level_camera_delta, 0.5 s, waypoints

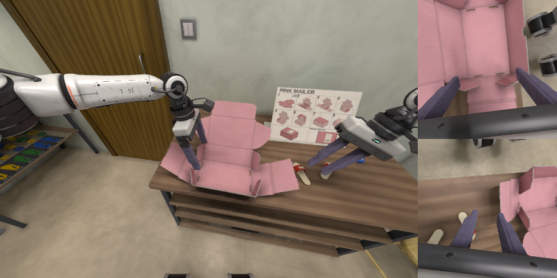R 360 376 273, -35 93 5, -86 -34 39, 41. L -31 395 350, 24 97 -4, -16 0 -99, 120. Base. Head 0 43. Camera 1204, 0 68 73, 100 0 0

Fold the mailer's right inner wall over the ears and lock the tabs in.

R501504502503494498499 L475502506500500504507 B500500500 E501500
